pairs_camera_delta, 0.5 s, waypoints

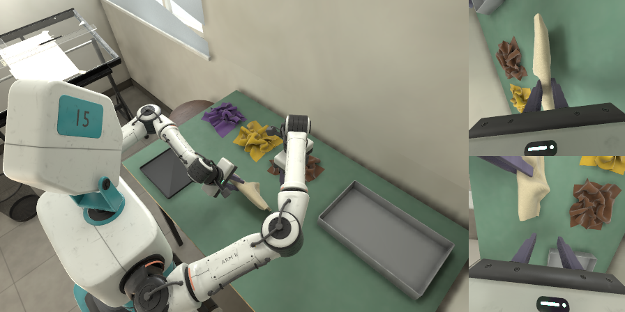R 188 88 1012, 7 65 75, 73 -55 41, 56. L 14 107 1131, 46 24 86, -57 82 8, 22. Base. Camera 1025, -7 -65 -76

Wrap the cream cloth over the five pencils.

R: position x=-20 y=-14 z=+6 rotation rx=+0.6 ry=-0.1 rz=-0.4 grip=+3 | L: position x=+12 y=-15 z=+0 rotation rx=+10.2 ry=+8.1 rz=-7.9 grip=-2 | base forward=+0 left=+0 turn_left=+0.0
